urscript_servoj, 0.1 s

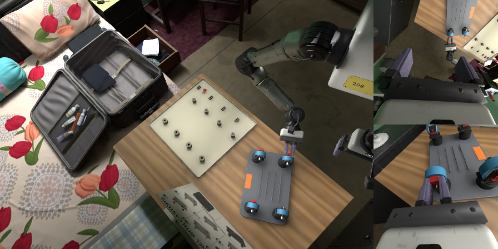R joints -12 46 -65 116 -74 -51 -79, 254 -167 81, 91 25 -33, 27 -96 0, 17. L joints 106 16 -83 114 109 -94 100, 368 -18 526, 0 0 -100, 0 -100 0, 94. Torso joints 521. Base. Camera 753 -222 1299, -31 -33 -89, -48 87 -15
servoj([-0.2110, 0.8065, -1.1316, 2.0273, -1.2970, -0.8960, -1.3746]) # right
rq_move(209) # right
servoj([1.8540, 0.2767, -1.4465, 1.9849, 1.9024, -1.6409, 1.7373]) # left
rq_move(0) # left
set_torso([0.521])
set_base([0.000, 0.000, 0.0000])

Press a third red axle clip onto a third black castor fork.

servoj([-0.2132, 0.8005, -1.1298, 2.0236, -1.2957, -0.9021, -1.3759]) # right
rq_move(176) # right
servoj([1.8532, 0.2770, -1.4472, 1.9856, 1.9014, -1.6405, 1.7372]) # left
set_base([0.000, 0.000, 0.0003])
